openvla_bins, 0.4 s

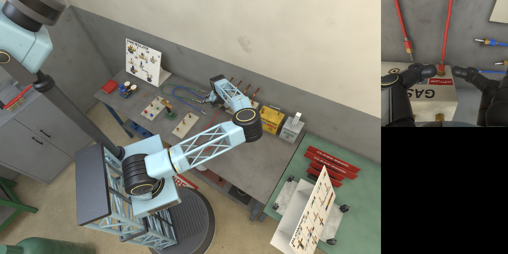R 200 -141 1534, 12 46 88, -83 -43 34, 26, tips 0 -26 158, 30 124 157, 0 24 160, -30 125 157. Base. Camera 1344, -15 -53 -84

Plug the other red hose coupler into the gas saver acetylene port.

162 166 114 130 108 128 44 128 128 128 128 128 128 128 128 128 128 128 128 128 128 128
